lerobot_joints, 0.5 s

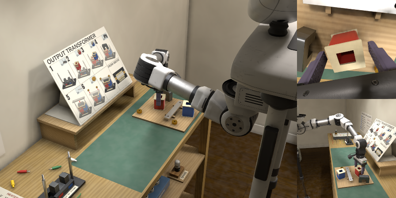R joints -1 103 111 83 75 72 -96, 707 -356 60, 1 0 -100, -33 95 0, 78. Torso joints 660. Base. Camera 16 1046 1016, 40 -75 -52, -88 -47 0
{"j1.pos": -0.9, "j2.pos": 102.7, "j3.pos": 110.6, "j4.pos": 82.9, "j5.pos": 74.6, "j6.pos": 71.6, "j7.pos": -96.3, "grip.pos": 71, "t1.pos": 659.6, "forward.pos": 0.0, "left.pos": 0.0, "turn_left.pos": 0.0}

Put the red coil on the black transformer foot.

{"j1.pos": -0.9, "j2.pos": 102.7, "j3.pos": 110.6, "j4.pos": 82.9, "j5.pos": 74.6, "j6.pos": 71.7, "j7.pos": -96.3, "grip.pos": 40, "t1.pos": 659.6, "forward.pos": -0.1, "left.pos": 0.2, "turn_left.pos": 0.0}
